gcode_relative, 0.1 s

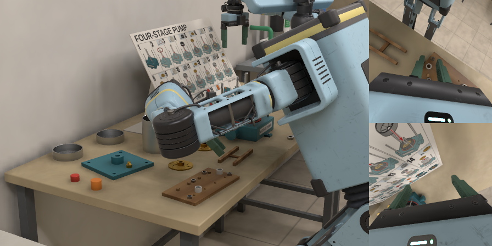R 554 -476 262, -1 0 -100, -35 -94 0, 101. L 266 227 83, -62 -25 -74, -37 93 0, 30. Base. Camera -400 1586 638, 48 -83 -30, -87 -50 0

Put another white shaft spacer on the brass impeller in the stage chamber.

T2 G91 G1 X0.2 Y0.4 Z-2.2 A-0.1 B0.0 C-0.2 S30.2
